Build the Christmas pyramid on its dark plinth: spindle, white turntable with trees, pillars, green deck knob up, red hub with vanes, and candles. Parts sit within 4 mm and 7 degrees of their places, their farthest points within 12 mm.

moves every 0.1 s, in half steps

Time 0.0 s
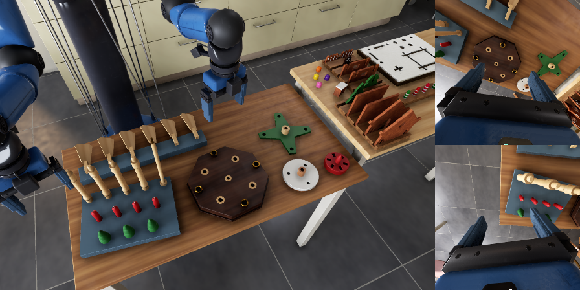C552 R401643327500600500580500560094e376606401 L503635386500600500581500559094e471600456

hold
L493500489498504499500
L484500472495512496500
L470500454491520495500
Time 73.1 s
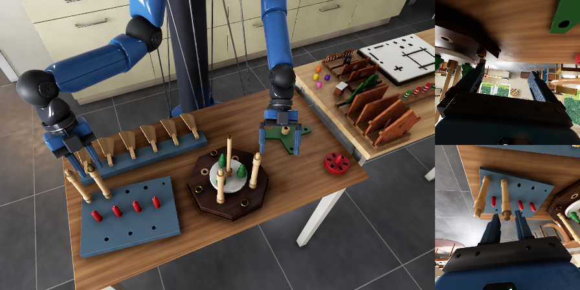C552 R417651350521594473580500560033e449606432 L545676378495564423600500493094e545600494

R500498500
hold
hold
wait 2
R500500500
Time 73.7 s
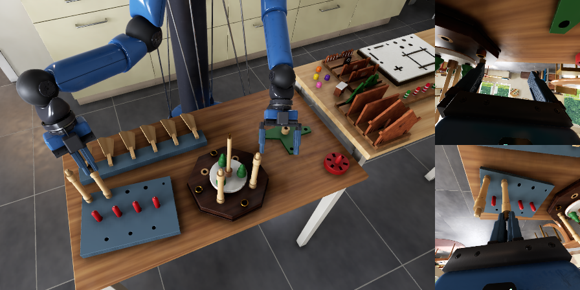C552 R417651350521594473580500560009e449606432 L545676378495564423600500493094e545600494

R500494500
R500484500
R500474500
R501464502
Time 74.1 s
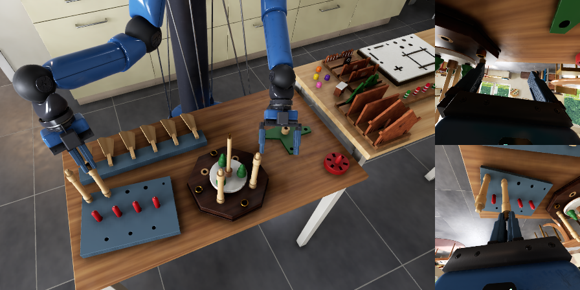C552 R417647350521594473580500560009e448606432 L545676378495564423600500493094e545600494

R511454504
R524450506
R547456515
R572464522
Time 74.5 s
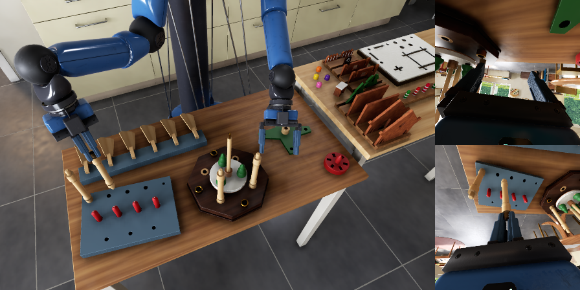C552 R425637352520594473580500560009e451607433 L545676378495564423600500494094e545600494

R592472526
R602478528
R604488529
R606498527
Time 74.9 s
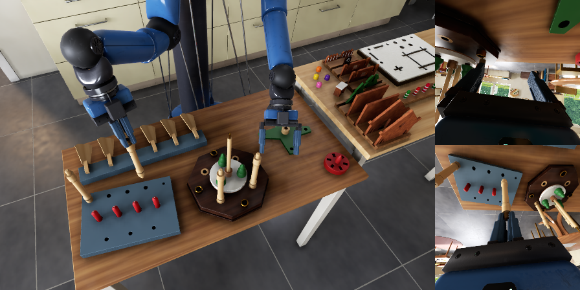C552 R448633358520594473580500560009e460611441 L545676378495564423600500494094e545600494

R606510527
R605518526
R603524524
R600526524
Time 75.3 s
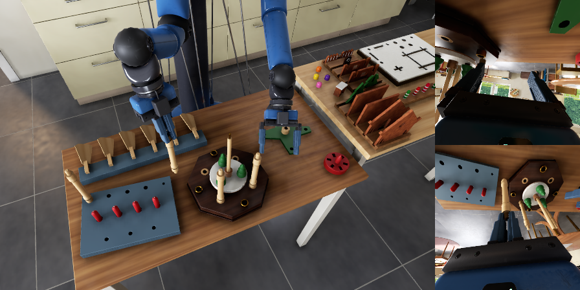C552 R471637364520594473580500560009e467614451 L545676378495564423600500494094e545600494

R595524524
R586520520
R567514516
R543508510
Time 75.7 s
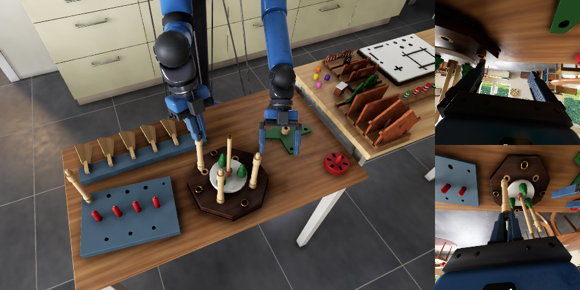C552 R488641368520594473580500560009e470614458 L545676378495564423600500494094e545600494

R521504506
hold
hold
hold
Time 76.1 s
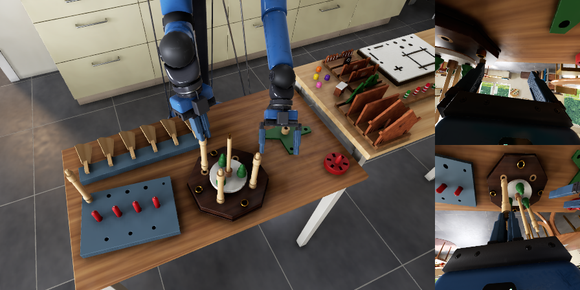C552 R489642368521594473580500560009e470614459 L545676378495564423600500493094e545600494

R498510501
R497522503497500500500
R497524503
R498524501
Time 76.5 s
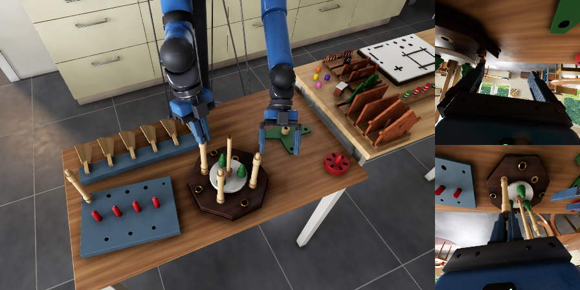C552 R489646369521594472580500560009e470614461 L545676378495564423600500493094e545600494

R498524501
R500522500
R500514500
hold
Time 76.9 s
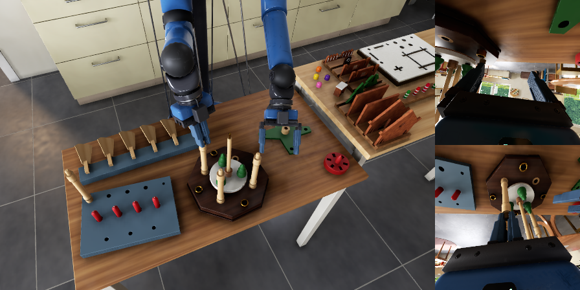C552 R489649369521593471580500560009e469614462 L545676378495564423600500493094e545600494

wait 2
R500502500
R500498500500500500514
R498496501
hold
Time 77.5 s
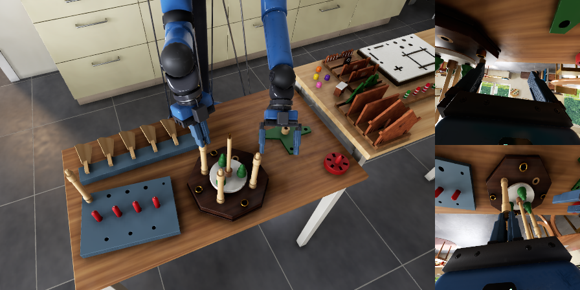C552 R489649369521593471580500560009e469615463 L545676378495564423600500493094e545600494

hold
R500498500
hold
R500496500
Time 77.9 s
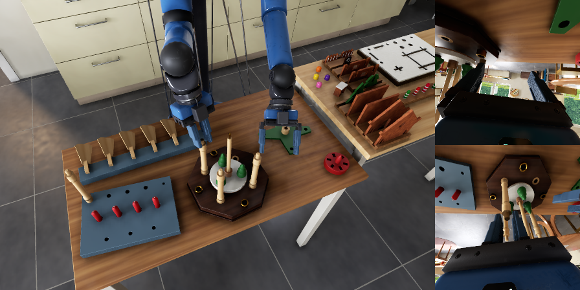C552 R489649369521593471580500560023e469615463 L545676378495564423600500493094e545600494

R495478507
R486460512500500500510
R474452512
R460452506500498500500
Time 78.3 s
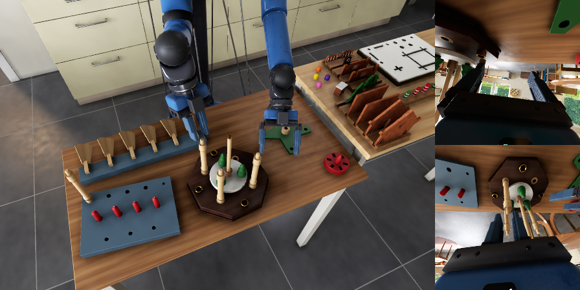C552 R486641371521593471580500560023e469615462 L545676378495564423600500493094e545600494

R439460497501496502500
R419468489
R405476482501498502500
R398484477
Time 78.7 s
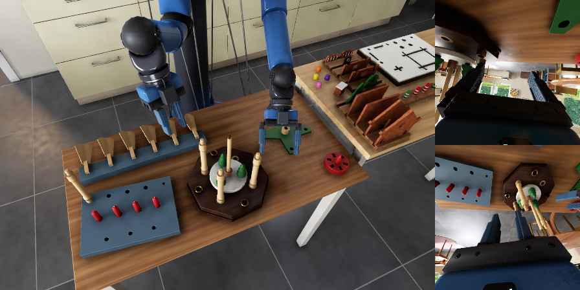C552 R469634369521594472579500562033e468614456 L545676378495564423600500493094e545600494

R395492474
R395500474
R396506471
R396510469501502502500
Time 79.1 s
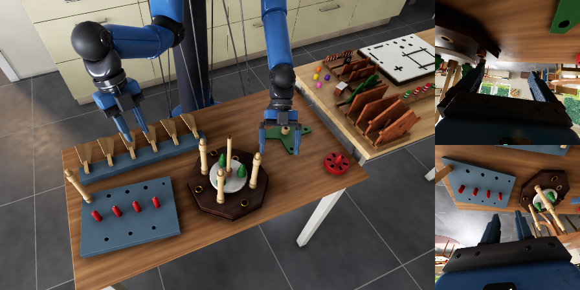C552 R446633363522594472578500562033e462612445 L545676378495564423600500493094e545600494

R396514469
R397516467
R397516467500502500500
R399516469500504500500
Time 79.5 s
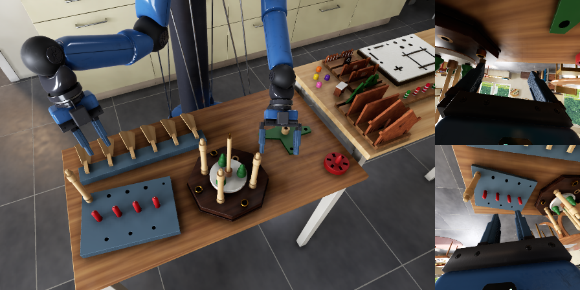C552 R423637356522594473579499561033e451608435 L545676378495564423600500493094e545600494

R406516471
R414514474500502503500
R435510480
R457506487
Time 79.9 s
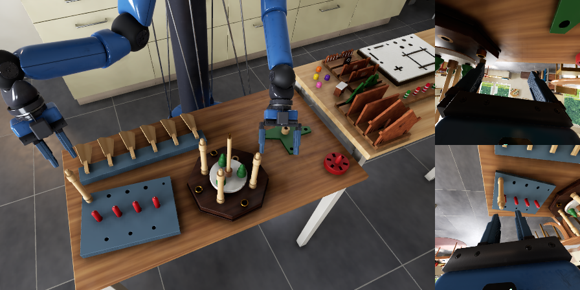C552 R404640350521594473580499560033e440602427 L545676378495564423600500493094e545600494

R479504494
hold
R502498499
hold
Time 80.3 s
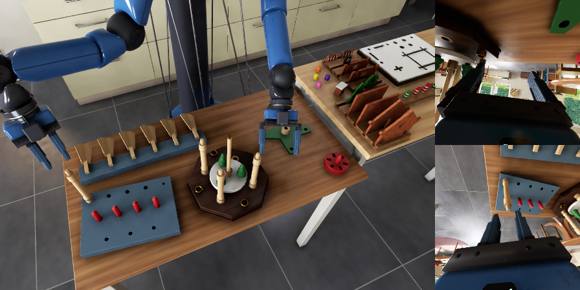C552 R401640349521594473580500560033e439601426 L545676378495564423600500493094e545600494

hold
hold
R506514498
R510528494
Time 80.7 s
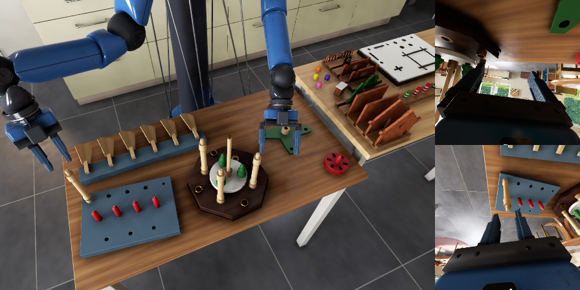C552 R402643349520594473580500560033e439601426 L545676378495564423600500493094e545600494

R512536492
R511536491
R508532491
R505524493
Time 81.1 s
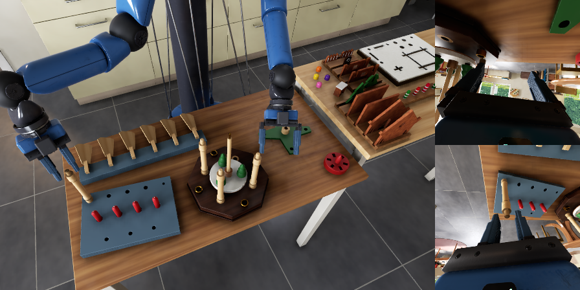C552 R404650347521594473580500560033e440601426 L545676378495564423600500493094e545600494

R503512497
hold
R501500502
R501500502500500500467
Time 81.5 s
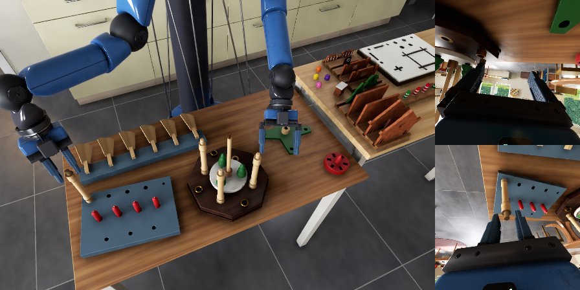C552 R404651346520594473580500560033e441601426 L545676378495564423600500493094e545600494

R500500500
hold
hold
hold
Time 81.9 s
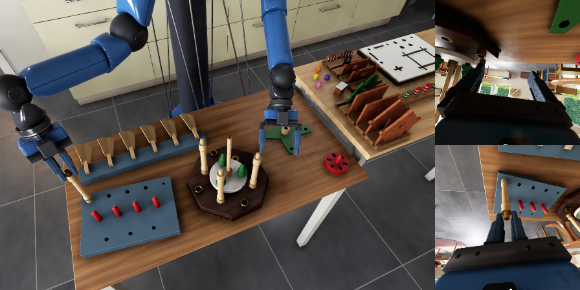C552 R404651346520594473580500560018e441601426 L545676378495564423600500493094e545600494

hold
R500494500
R500488500
R501482502
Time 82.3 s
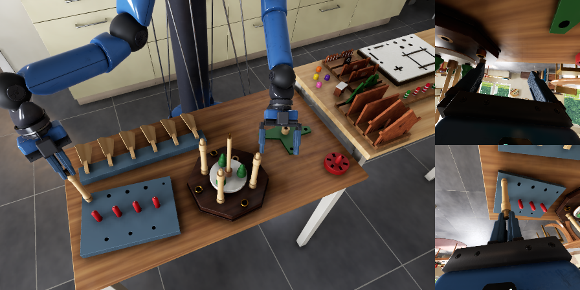C552 R404649346520594473580500560009e441601426 L545676378495564423600500493094e545600494

R500470500
R504458502500502500500
R511448506
R527448513500504500500
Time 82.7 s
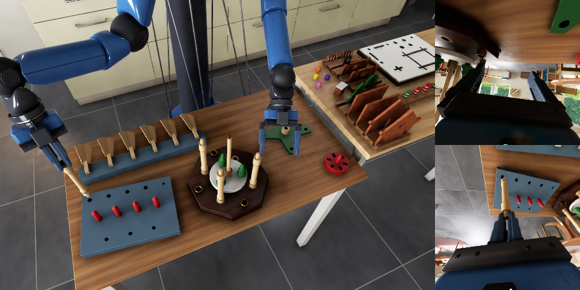C552 R406640347520594472581500559009e441601426 L545676378495564423600500493094e545600494

R548454522499506498500
R570464532499506498500
R587470539500504497500
R595476542500502497500
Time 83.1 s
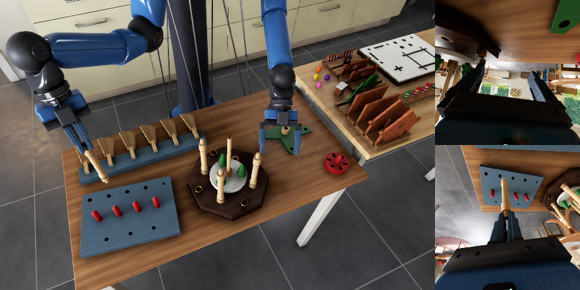C552 R422632355519594471583500555009e449607433 L545676378495564423600500494094e545600494

R601484542499500498500
R601492542499498498500
R601498542500496497500
R603502543500494497500
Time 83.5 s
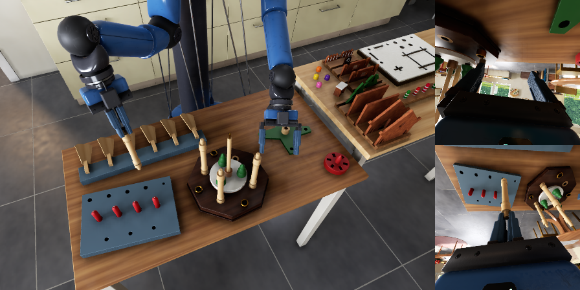C552 R445630364520593471583500557009e460612445 L545676378495564423600500494094e545600494

R602504541500492500500
R601508542500492500500
R602508544500492497500
R601508542500492497500
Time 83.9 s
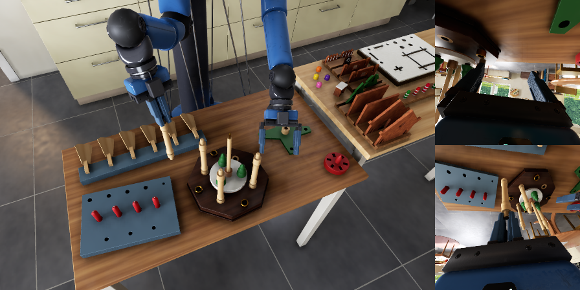C552 R467632374522593472579500561009e468614458 L545676378495564423600500494094e545600494

R602508541499492498500
R602510541500492500500
R602510538500494500500
R604512534500496497500
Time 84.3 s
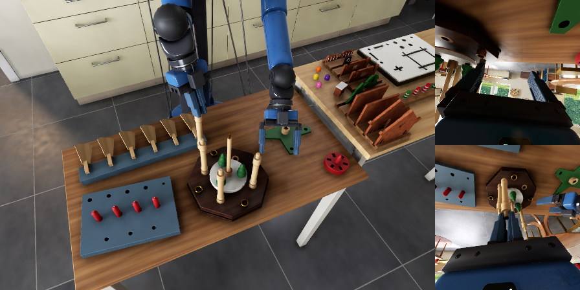C552 R490634382523593472576501565009e469614469 L545676378495564423600500494094e545600494

R606516527500496497500
R600522511502500499500
R590528494503506500500
R567526479503508500500
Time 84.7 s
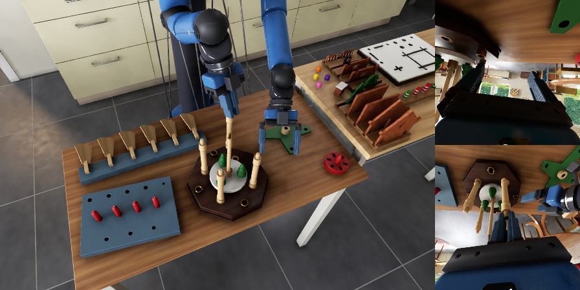C552 R510639384522594473578500563009e467614468 L545676378495564423600500494094e545600494

R539522472501510502500
R517514474500508500500
R505506488
hold
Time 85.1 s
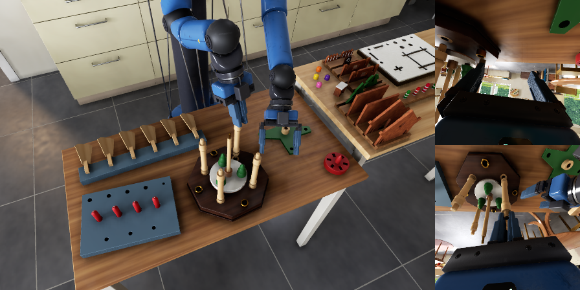C552 R514642380521594473580500560009e469615464 L545676378495564423600500493094e545600494

hold
hold
R500512500
R498522501501500502500
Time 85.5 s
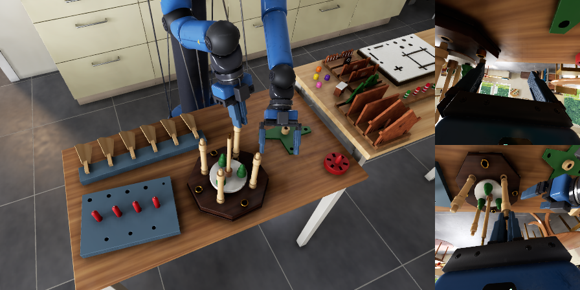C552 R514644380521594473580500560009e469615464 L545676378495564423600500493094e545600494

R500526503
R501524502
R498524501
R498522501500500500500
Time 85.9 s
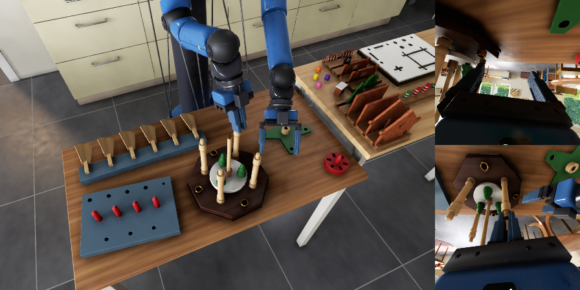C552 R514649380520594473580500560009e469614465 L545676378495564423600500493094e545600494

R498516501
hold
hold
R500502500 L499482493502506499500
R500498500501500502514 L499460487502514499500
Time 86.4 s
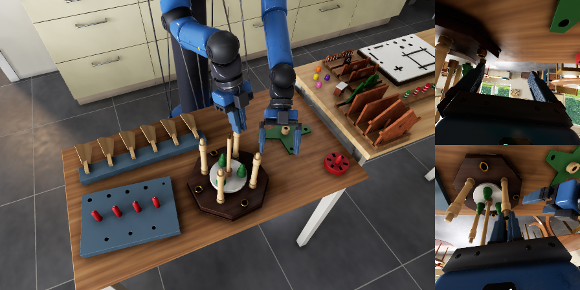C552 R514649380520594472580500560009e468614466 L545674378494564424600500492094e545600494

L500440479503520500500
R498494501 L500424476503524500500
R495476507 L500410473503528500500
R493460514500500500525 L500408473504530499500
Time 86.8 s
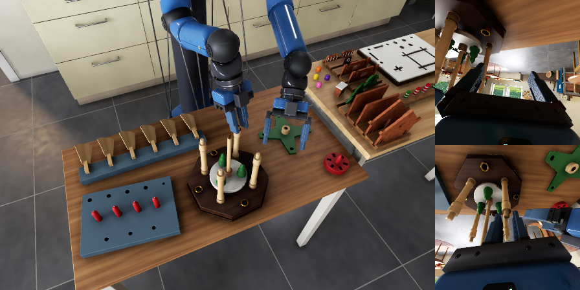C552 R514647380520594473580500560023e468615466 L545658373481566427597500474094e548599492

R500458524500496500500 L498404470504532499500
R510464533500492500500 L499406472504532499500
R527478543500486500500 L501406470503530497500
R544494554500482500500 L502406472503530497500
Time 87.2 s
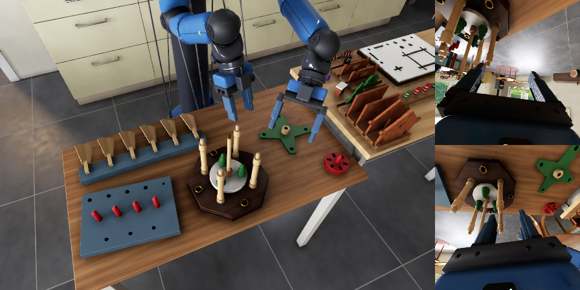C552 R516639388522594474576501565048e467614468 L545637366465568436588499452094e553591483

R559516562500482500500 L500406473506532498500
R568536563502484499500 L500406473506532498500
R569556552502488499500 L502414475503528497500
R568572542502492499500 L503428479503522497500
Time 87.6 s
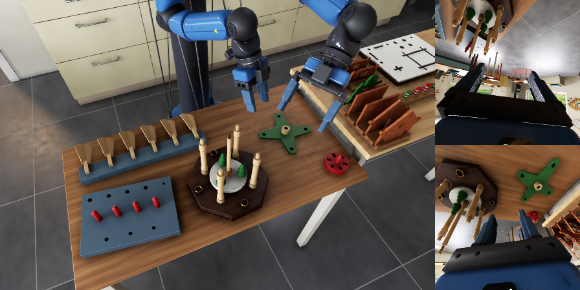C552 R530647400524594477568500573048e463614470 L545617360453571448574500433094e557576469

R566578536 L500446484502518499500
R563580533499496498500 L501462489502512499500
R563580533499494498500 L502482496
R563578533502492499500 L500494500500502500500
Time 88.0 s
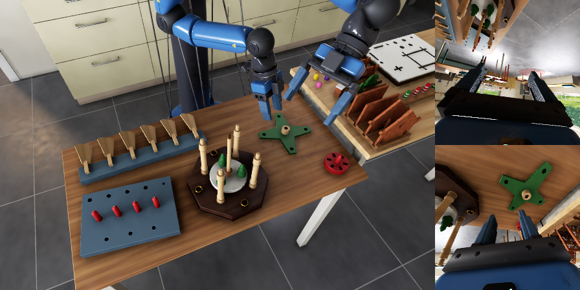C552 R544664408525594477565501576048e464614467 L546608358449572453568500426094e559565464

R560574533502492499500
R553566531502492499500
R541548523
R527532513500496500500
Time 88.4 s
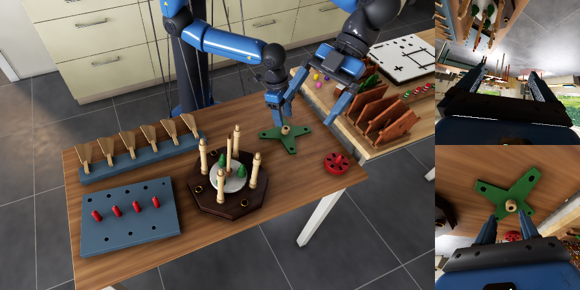C552 R556678415527594479561500579048e470615464 L546608358449572454567500426094e559565463

R514516507
hold
hold
hold
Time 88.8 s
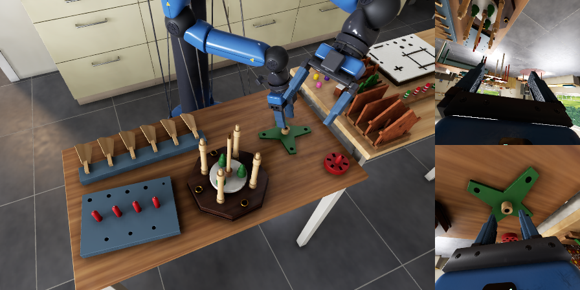C552 R558680415527594479560500580048e471614463 L546608358449572453567500426094e559565463

R505514496
R509530492
R511536491
R509536492
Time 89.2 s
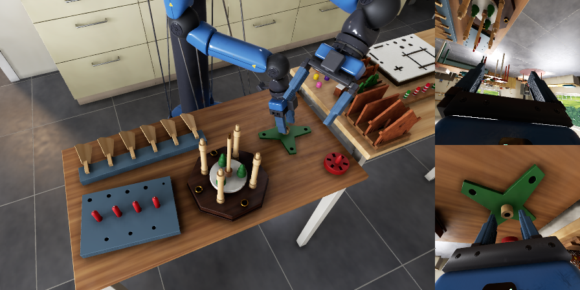C552 R559687414527594480560500580048e474614462 L546608358449572453567500426094e559565463

R509532492
R506524495
R503512497
hold
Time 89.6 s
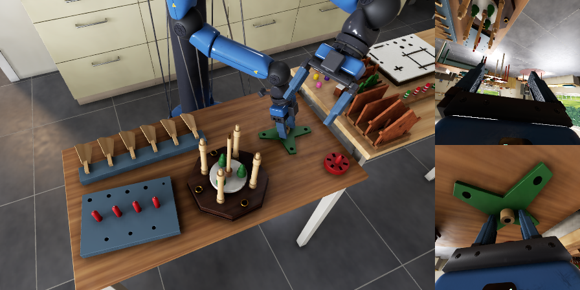C552 R561691413527594480560500580048e476614460 L546608358449572453567500426094e559565463

hold
R498498501500500500460
R498500501500500500460
R500500500500500500460
R500500500500500500460
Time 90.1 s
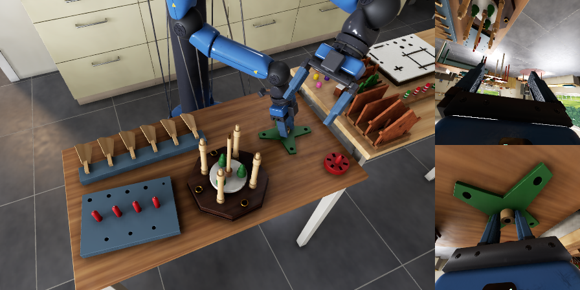C552 R561691413527594480560500580027e476614460 L546608358449572453567500426094e559565463

hold
hold
R500498500
R500490500
R500480500
